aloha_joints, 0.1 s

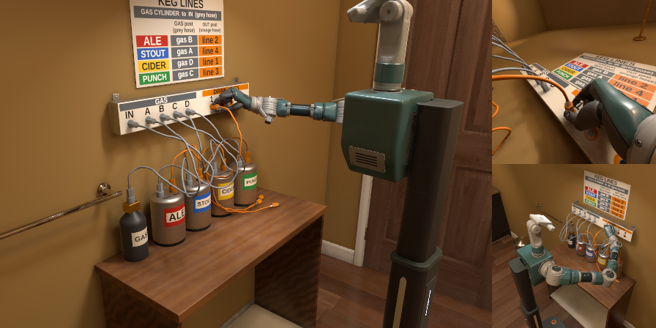R joints 73 32 -73 72 9 31 47, 698 44 455, 58 74 -33, -12 48 87, 3, tips 22 35 123, 16 60 124, 7 46 62, -10 43 55, -22 42 50. Torso joints 785. Base. Camera -442 1031 727, 67 -67 -32, -71 -71 1
[1.276, 0.566, -1.281, 1.254, 0.161, 0.546, 0.823, 0.03, 0.022, 0.035, 0.123, 0.016, 0.060, 0.124, 0.007, 0.046, 0.062, -0.010, 0.043, 0.055, -0.022, 0.042, 0.050, 0.785, 0.000, 0.000, 0.000]

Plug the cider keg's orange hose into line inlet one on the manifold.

[1.331, 0.562, -1.339, 1.228, 0.123, 0.529, 0.858, 0.00, 0.021, 0.072, 0.103, 0.024, 0.025, 0.104, 0.007, 0.046, 0.062, -0.010, 0.043, 0.055, -0.021, 0.041, 0.051, 0.785, 0.000, 0.000, 0.000]
